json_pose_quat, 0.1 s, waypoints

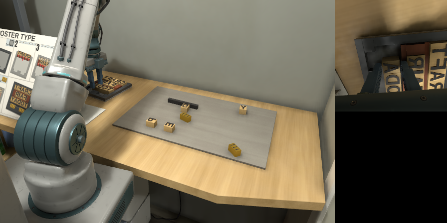R 583 213 37, 0 -1 -100, 96 -27 1, 33. Base. Camera -306 -354 503, 83 24 -51, 28 -96 2
{"arm": {"position": [0.583, 0.213, 0.037], "rotation": [0.004, 0.797, 0.604, 0.000], "gripper": 0.033}, "base": [0.000, 0.000, 0.000]}

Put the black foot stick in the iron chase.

{"arm": {"position": [0.583, 0.212, 0.057], "rotation": [0.004, 0.798, 0.602, -0.002]}, "base": [0.000, 0.000, -0.001]}
